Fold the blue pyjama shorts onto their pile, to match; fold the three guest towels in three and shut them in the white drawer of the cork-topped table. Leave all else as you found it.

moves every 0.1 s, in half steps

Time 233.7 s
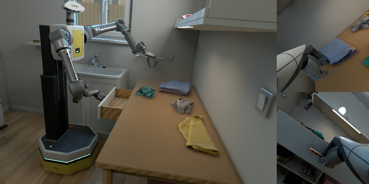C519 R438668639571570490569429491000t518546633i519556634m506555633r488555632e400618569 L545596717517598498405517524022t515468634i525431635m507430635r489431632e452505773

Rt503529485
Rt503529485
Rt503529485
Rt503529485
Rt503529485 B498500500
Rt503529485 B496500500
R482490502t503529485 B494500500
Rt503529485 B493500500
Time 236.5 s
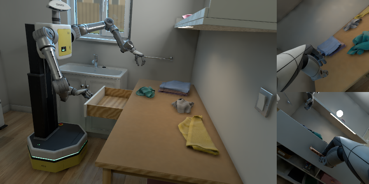C519 R410668643571570490569428491000t518548633i518558635m506556634r488557633e371618573 L515594721518598497405518524022t515468634i525431635m507430635r489431632e423505777

Rt503526486
Rt503529484i503482492r500495498
Rt503527485r500496498
Rt503527486
Rt503527486r501494497
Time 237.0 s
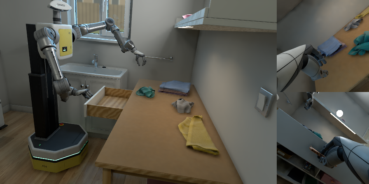C519 R411669643571570490569429490000t518548632i529555634m506553633r488554631e372618573 L517595721517598497405518524022t515468634i525431635m507430635r489431632e425505776

Rt503527486m500496498
Rt503527486r500495498
hold
R497498499
hold
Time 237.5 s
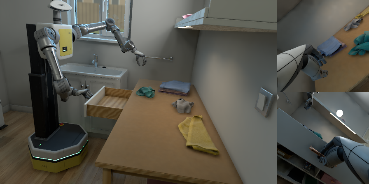C519 R411669643571570490569429490000t518549632i529555634m506552633r488553631e372618573 L518596720517598497405517524022t515468634i525431635m507430635r489431632e425505776

Rr501495498
Rt505526486i493484492
hold
Rt504517491i498488495m500497499r500496498
Rt501504497i508495499m500499500r500499499
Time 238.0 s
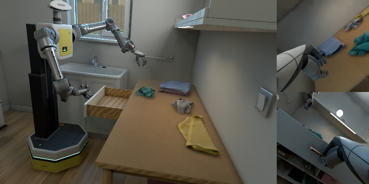C519 R411669643571570490569429490000t518548632i523557635m506552633r489553631e372618573 L518596720517598497405517524022t515468634i525431635m507430635r489431632e425505776

Rt500497499i509501501m500501500r500501500
Ri504503500
Rt500497500m500502500r500501500
Rm500502500r500501500
Rt499496500i501503500m500504500r500503500
